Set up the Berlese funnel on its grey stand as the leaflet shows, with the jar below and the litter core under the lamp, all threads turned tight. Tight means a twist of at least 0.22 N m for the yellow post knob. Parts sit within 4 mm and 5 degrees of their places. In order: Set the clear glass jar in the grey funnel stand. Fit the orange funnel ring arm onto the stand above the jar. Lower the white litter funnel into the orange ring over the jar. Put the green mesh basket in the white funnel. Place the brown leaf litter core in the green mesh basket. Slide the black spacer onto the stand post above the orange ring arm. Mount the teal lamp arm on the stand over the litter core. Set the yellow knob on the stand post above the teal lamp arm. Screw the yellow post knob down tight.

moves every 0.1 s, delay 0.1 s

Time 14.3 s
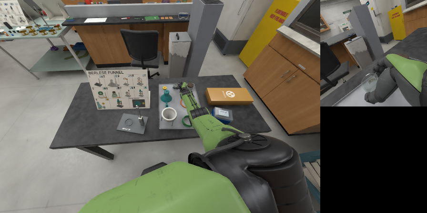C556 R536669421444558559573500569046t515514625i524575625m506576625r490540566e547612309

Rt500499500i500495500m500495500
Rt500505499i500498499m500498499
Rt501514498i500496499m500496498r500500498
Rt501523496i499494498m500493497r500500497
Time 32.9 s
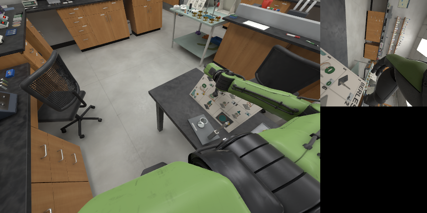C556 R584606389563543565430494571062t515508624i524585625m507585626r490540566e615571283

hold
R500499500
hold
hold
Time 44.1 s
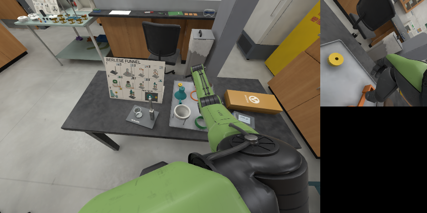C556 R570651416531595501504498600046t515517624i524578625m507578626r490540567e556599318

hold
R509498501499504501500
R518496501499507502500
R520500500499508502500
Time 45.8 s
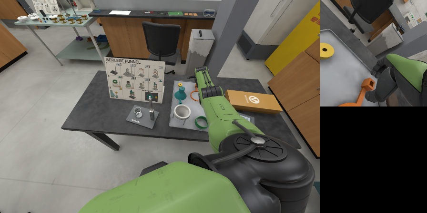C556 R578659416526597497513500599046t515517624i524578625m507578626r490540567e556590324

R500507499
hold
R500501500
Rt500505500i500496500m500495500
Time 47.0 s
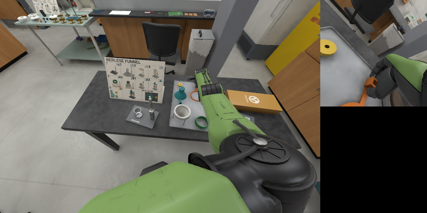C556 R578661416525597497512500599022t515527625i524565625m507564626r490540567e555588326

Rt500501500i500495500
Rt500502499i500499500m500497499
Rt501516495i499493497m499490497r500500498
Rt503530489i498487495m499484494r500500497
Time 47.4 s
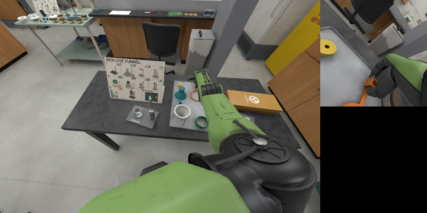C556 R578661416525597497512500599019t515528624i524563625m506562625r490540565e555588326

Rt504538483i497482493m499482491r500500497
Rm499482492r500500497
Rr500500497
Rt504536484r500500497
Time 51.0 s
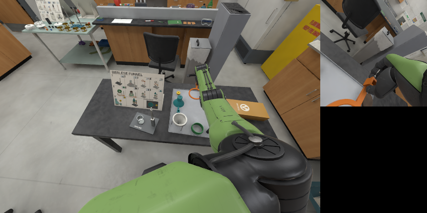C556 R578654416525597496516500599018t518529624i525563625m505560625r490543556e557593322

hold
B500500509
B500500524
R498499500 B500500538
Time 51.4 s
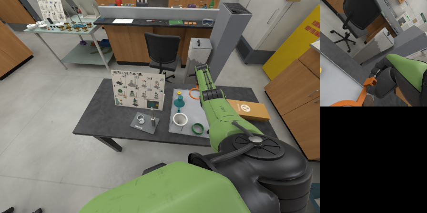C556 R578654417525597496516500599018t518529624i525563625m505561625r490543556e557593323

R497499500t500536484 B500500541
B500500532
hold
R503500499
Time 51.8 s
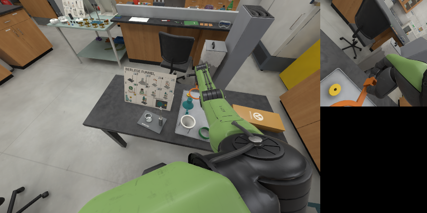C556 R578654416526597496516500599018t517529624i525563625m505561625r490543556e558593322

Rt499536484
hold
hold
hold
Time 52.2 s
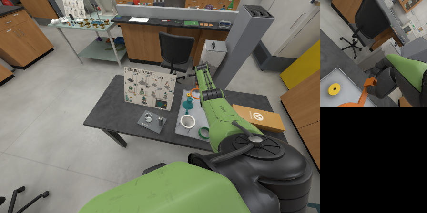C556 R578654416525597496516500599018t515529624i525562625m505562625r490543556e557593322

Rm501482491
hold
hold
hold
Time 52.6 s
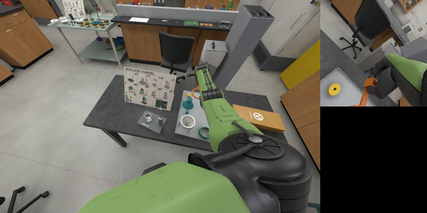C556 R578654416525597496516500599018t513529624i525561625m509563625r490543556e557593322

R507502494499504501500
R516505488499508501500t505536484i496486495
R524508482498512502500
R528510477497515502500t506536484m496480490
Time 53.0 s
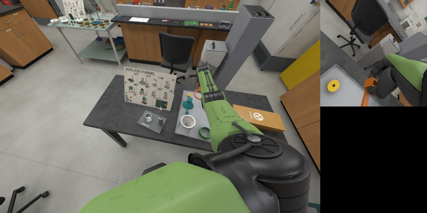C556 R586657411522597491530502595018t512529624i524561625m509563625r490543556e561595320

R528510475498517502500
R526509474498518502500
R524508474498518502500
R522508474498518501500t507536484m495480490
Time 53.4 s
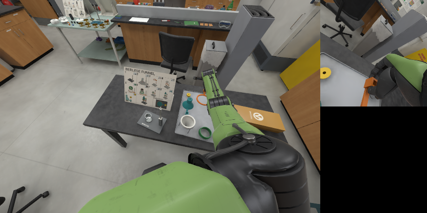C556 R596661401516597484551506586018t513529624i524561625m510563625r490543556e567599315

R520508474498517501500
R517507475498518501500
R515506475498518501500
R512506476499517501500i498483493m501483491
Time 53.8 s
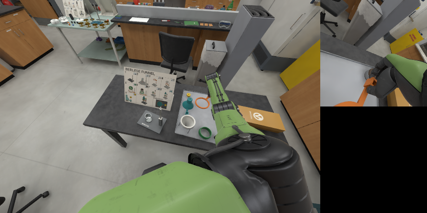C556 R603664389509597478572508569018t516529624i523562625m504560624r490543556e572602310

R511507477499517500500
R510506477498518500500
R507506478498518500500
R505507479498518500500
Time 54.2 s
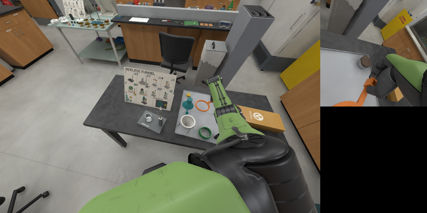C556 R607667379503597475588510547018t517529624i524562625m504560624r490543556e575603307

R504507479498518500500t502537484
R502507480498518500500
R500507480499517499500
R499507480499517499500
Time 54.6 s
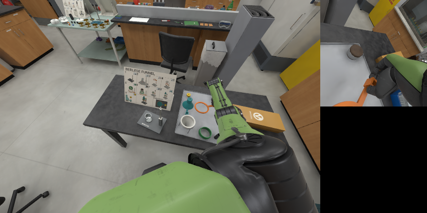C556 R608671369496596474598509518018t516529624i524562625m504560624r490543556e575605305

R498507481498518499500t501537483
R496507482498518499500
R494507482498517498500
R493508481498517497500
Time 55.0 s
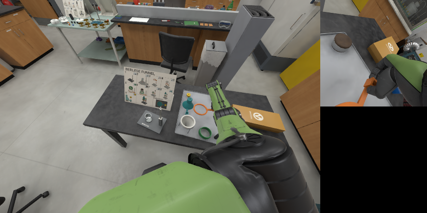C556 R607674362491596473600507494018t516529624i524562625m504561624r490543556e574606305

R491508481498517497500
R490508482498517496500
R490508483498516496500
R490508484498514496500
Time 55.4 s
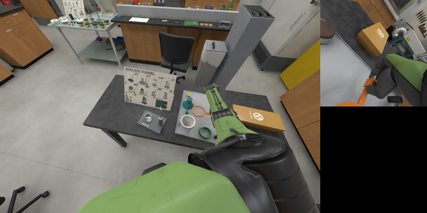C556 R603678354490596474595501469018t516529624i524562625m504561624r490543556e571608305

R491506488499510497500t501537484
R494503492499507498500
R497501496499504499500
R499500499
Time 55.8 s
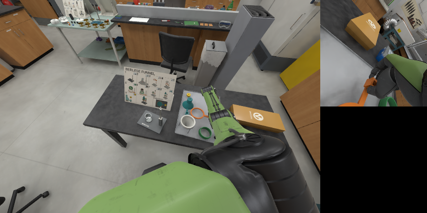C556 R600680350490596473591497458018t515528624i524562625m504561624r490543556e570609305

hold
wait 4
Rt501537483
hold
hold
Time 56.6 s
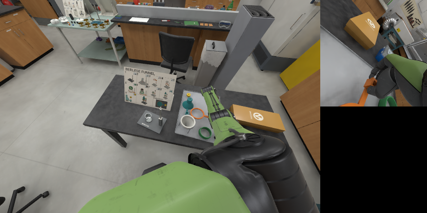C556 R600680350490596473591497458018t514528624i524561625m504561624r490543556e570609304

R501505501502497500500
R501510502504495500500
R500513501503497501500
R500514500502499502500
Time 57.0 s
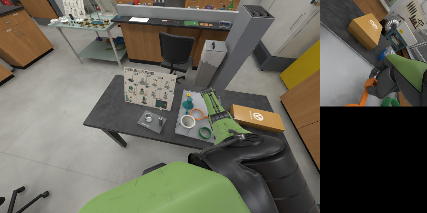C556 R600683351491597476592499462018t514528624i524561625m504561624r490543556e570610303

R500513500
R500509501501500501500
R500504501501500501500
hold
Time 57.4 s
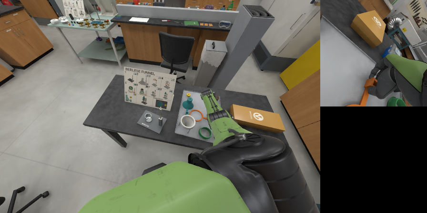C556 R601688351489597477593501462018t513529624i524561625m504562625r490543556e568609304

hold
hold
Rm502481491
Rt501520494i498491497m501489496
Rt499500500i499500500m499500500
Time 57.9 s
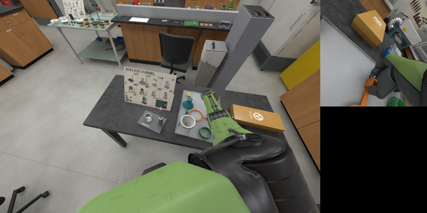C556 R601687351489597477593501462019t512528624i524561625m506562625r490543556e568610305

Rt500499500i500502500m497501500
Rt501498499i501504500m499502499
Rt501498499i501504500m499503499
Rt501493499i500508500m499508500r500499502
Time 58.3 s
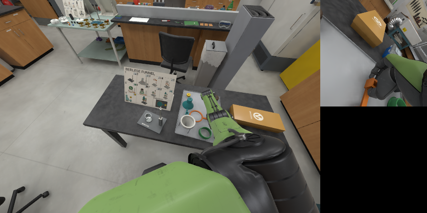C556 R601688351489597477593501462026t513525624i524565625m504565624r490543556e568610304

Rt502493501i500508501m500509501r500498506
Rt502496501m502506501r500497507
Ri500503500r500498506
Rt501501500r500499504
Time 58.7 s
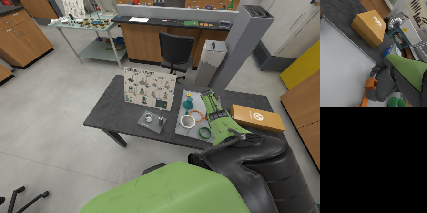C556 R601688351489597477593502462038t514519625i524572625m506573625r490540563e568610304

Rm501501500r500500503
hold
Rt500501500
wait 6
R500492500499499499500
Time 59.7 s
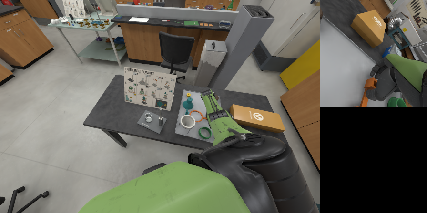C556 R601688351489597477593502462038t515520624i524573625m506574625r490540566e568609304

R500483500498498498500
R501474500497497497500
R504471500496495498500
R517479499493493502500
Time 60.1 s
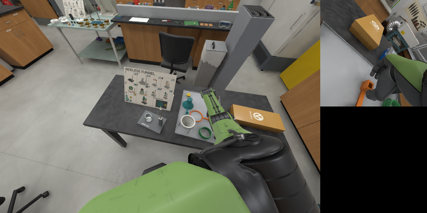C556 R601679351493596474594498466038t515520624i524573625m506574625r490540566e572610301

R530492496490491505500
R533502492493487502500
R529507487499485496500
R522508483503484492500
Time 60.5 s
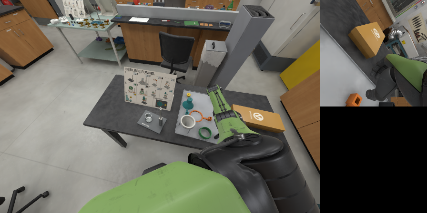C556 R615677347498593464599496485038t515520624i524573625m506574625r490540566e579609297

R515507482506484492500
R510505484506485493500
R508504486506487495500
R505504489505490496500
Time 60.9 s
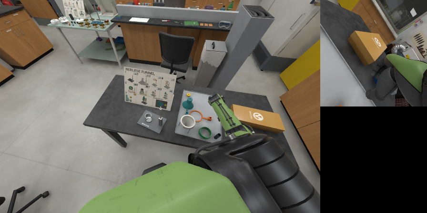C556 R621679340515595473599486507038t515520624i524573625m506574625r490540566e589612281

R503502493504493498500
R501501497
hold
hold
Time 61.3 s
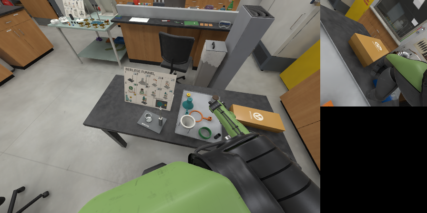C556 R622680339519596478598484512038t515520624i524573625m506574625r490540566e592612276

R499498500
R500491499e500492500
R500485499e500484500
R500484500e500483500
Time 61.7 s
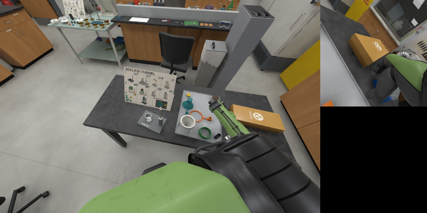C556 R622680339519596478598484512038t515520624i524573625m506574625r490540566e592611276

R500490500e500490500
R500496500
hold
hold
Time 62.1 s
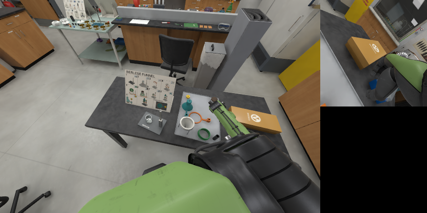C556 R622680339518596478598484512038t515520624i524573625m506574625r490540566e592612276

hold
B500500501
B500500509
B500500524
R499500501 B500500542
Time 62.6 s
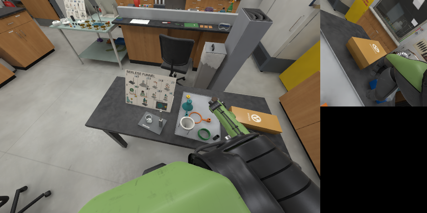C556 R622680339518596478598484512038t515520624i524573625m506574625r490540566e591612277

R498499501 B500500555
R498499501 B500500563
B500500565
B500500563
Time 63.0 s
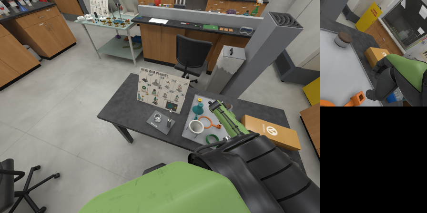C556 R622680339518596478598484512038t515520624i524573625m506574625r490540566e592612276

B500500556
B500500543
B500500527
R501500499
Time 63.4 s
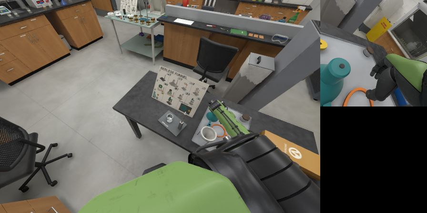C556 R622680339518596478598484512038t515520624i524573625m506574625r490540566e592612276

hold
R501500499
hold
R499500500
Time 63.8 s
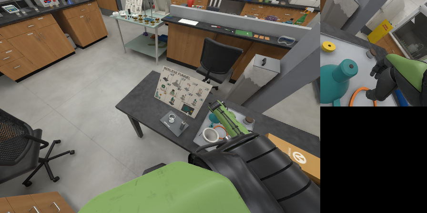C556 R622680339519596478598484512038t515520624i524573625m506574625r490540566e592612276

hold
hold
R501500500t500499500i500501500
R505503499502496500500t500496500i500505500m500504500
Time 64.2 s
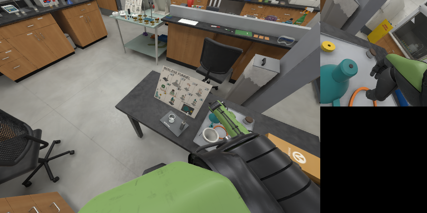C556 R622680339519596478598484512038t515520624i524573625m506574625r490540566e592612276

R511505499504492499500
R518508499506489499500
R522509501508487500500
R523509501508485501500
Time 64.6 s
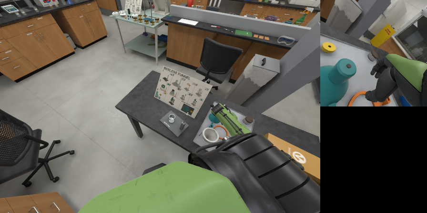C556 R628683339522597487595482524046t515517624i524578625m506577625r490540566e597609270

R522507501509484501500
R520505499509484503500
R518503497508485504500
R515502495508485505500
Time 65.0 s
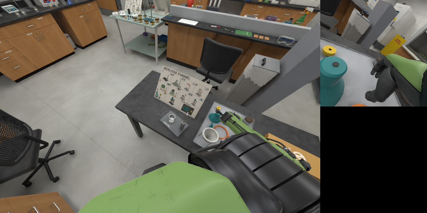C556 R638686339519598506587481545046t515517624i524578625m506577625r490540566e605602263

R512500494507485507500
R509498491506485509500
R507497489505486511500
R505496487504488512500
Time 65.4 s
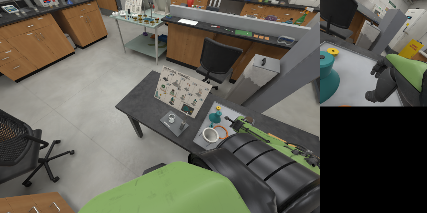C556 R642686336503598518577486562046t515517624i524578625m506577625r490540566e613592259

R503496485502489513500
R502496483501490515500
R501495480500491516500
R500494476499492516500
